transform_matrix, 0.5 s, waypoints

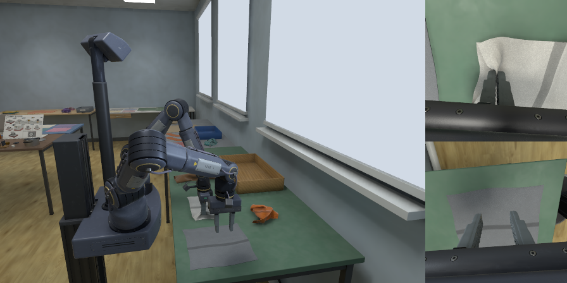R 404 -299 153, 0 1 -100, -100 1 0, 41. L 385 46 27, 0 3 -100, 1 100 3, 2. Base. Camera 198 -1098 688, 19 95 -25, 98 -20 0
right matrix: -0.009 -1.000 -0.003 0.404 -1.000 0.009 0.007 -0.299 -0.006 0.003 -1.000 0.153; gripper: 0.041
left matrix: -1.000 0.009 -0.004 0.385 0.009 1.000 0.029 0.046 0.005 0.029 -1.000 0.027; gripper: 0.002
base: 0.000 0.000 0.000

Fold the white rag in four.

right matrix: -0.009 -1.000 -0.003 0.403 -1.000 0.009 0.006 -0.299 -0.006 0.003 -1.000 0.153
left matrix: -1.000 0.005 -0.008 0.386 0.006 0.995 -0.104 0.073 0.008 -0.104 -0.994 0.058; gripper: 0.000
